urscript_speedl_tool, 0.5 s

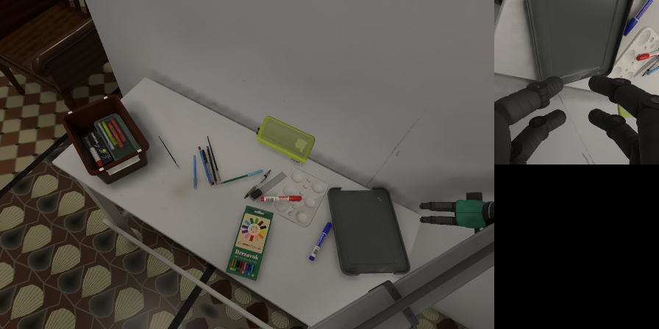R 544 834 366, -44 83 34, -90 -43 -11, 22, tips 18 -19 146, 18 19 146, -18 19 147, -18 -19 147. Camera 1025, 4 85 52, 100 -5 0

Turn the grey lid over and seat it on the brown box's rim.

speedl(in_tool([0.036, -0.044, 0.081, 0.00, 0.00, 0.00]), a=5)
rq_move(210)
set_thumb([0.000, 0.000, 0.000])
set_index([0.000, 0.000, 0.000])
set_middle([0.000, 0.000, 0.000])
set_ring([0.000, 0.000, 0.000])
